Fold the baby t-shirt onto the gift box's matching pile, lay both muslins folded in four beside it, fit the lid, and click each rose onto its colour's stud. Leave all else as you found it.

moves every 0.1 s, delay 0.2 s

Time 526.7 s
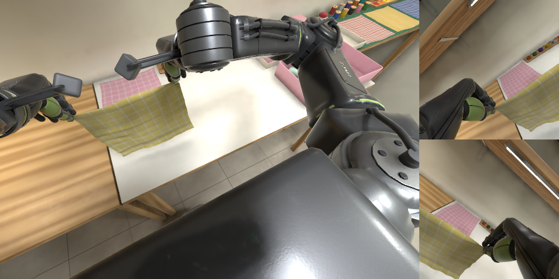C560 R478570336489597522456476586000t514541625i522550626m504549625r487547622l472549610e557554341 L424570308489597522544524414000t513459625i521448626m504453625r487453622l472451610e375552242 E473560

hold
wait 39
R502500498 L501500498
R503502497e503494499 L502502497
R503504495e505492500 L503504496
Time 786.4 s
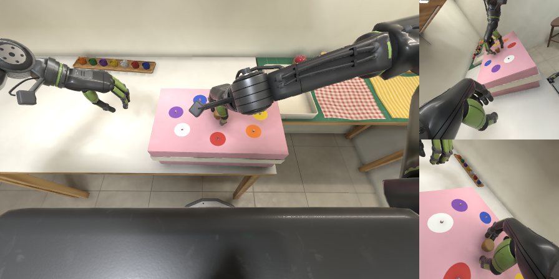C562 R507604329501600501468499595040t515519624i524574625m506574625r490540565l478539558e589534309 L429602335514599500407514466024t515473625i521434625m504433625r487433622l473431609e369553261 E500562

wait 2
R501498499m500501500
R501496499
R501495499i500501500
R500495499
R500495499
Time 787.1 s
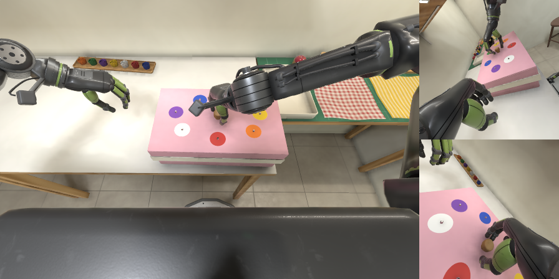C562 R507604329500600501468499595041t515519624i524574625m506575625r490540566l479539559e589534309 L429602335514599500407514467024t515473625i521434625m504433625r487433622l473431609e369553261 E500562

R501494499
R501493499t500499500i500501500m500501500
R501492499
R501492499
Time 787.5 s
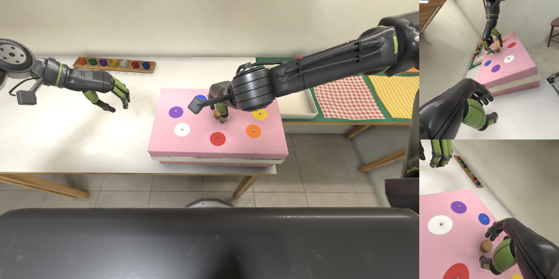C562 R507602329501600501468499595041t515519624i524575625m506575625r490540566l479539559e589533309 L429602335514599500407514466024t515473625i521434625m504433625r487433622l473431609e369553261 E500562

R502491500
R502491500
R503491500
R504491499
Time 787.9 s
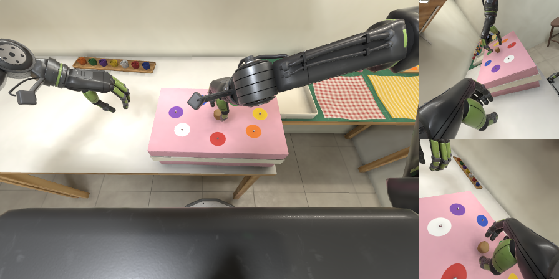C562 R507598329501600501468499595043t515518624i524576625m506576625r490540566l479539559e590531308 L429602335514599500407514467024t515473625i521434625m504433625r487433622l473431609e369553261 E500562

R505490499
R506490499
R509490499
R511491499e511493492
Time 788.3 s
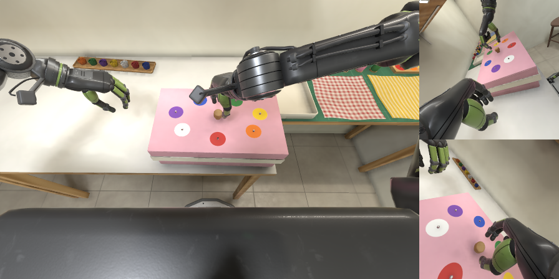C562 R509594330500600501468499595043t515518624i524576625m506576625r490540566l479539559e591529307 L429602335514599500407514466024t515473625i521434625m504433625r487433622l473431609e369553261 E500562

R515490498e514493489
R518490498e518494487
R521490497
R524491496
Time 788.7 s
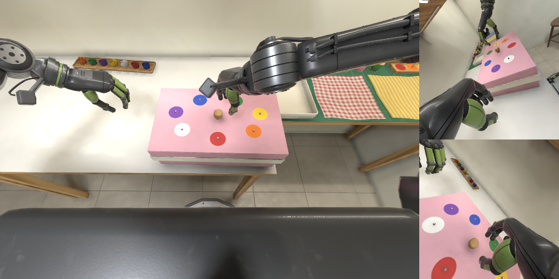C562 R514590329500600501468499595043t515518624i524576625m506576625r490540566l479539559e596526303 L429601335514599500407514467024t515473625i521434625m504433625r487433622l473431609e369553261 E500562

R529491496499500501500
R533491495
R537492494500499500500
R541493493501498500500
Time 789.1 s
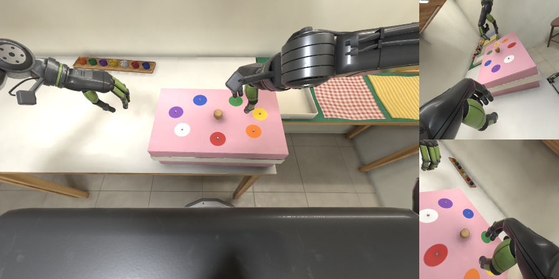C562 R524587328500600501468499595043t515518624i524576625m506576625r490540566l479539559e607526295 L429602335514599500407514466024t515473625i521434625m504433625r487433622l473431609e369553261 E500562

R546495493503497500500
R550496492505496499500
R552496491506495499500
R553497491506494499500
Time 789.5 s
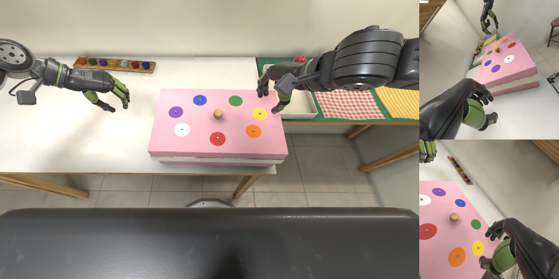C562 R543585325500600504464496593043t515518624i524576625m506576625r490540566l479539559e622531277 L429602335514599500407514466024t515473625i521434625m504433625r487433622l473431609e369553261 E500562

R553498490506494499500
R553499491505495499500
R551500491505498500500
R548501491505502500500e496529447
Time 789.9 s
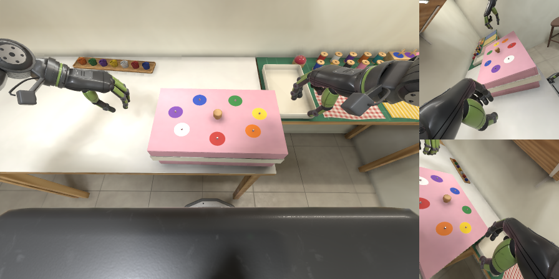C562 R565584322500599512457489589043t515518624i524576625m506576625r490540566l479539559e633544248 L429602335514599500407514466024t515473625i521434625m504433625r487433622l473431609e368553261 E500562

R544501491504505500500e493527456
R540501491503506501500e491523463
R535501492503507501500
R531501494503507501500
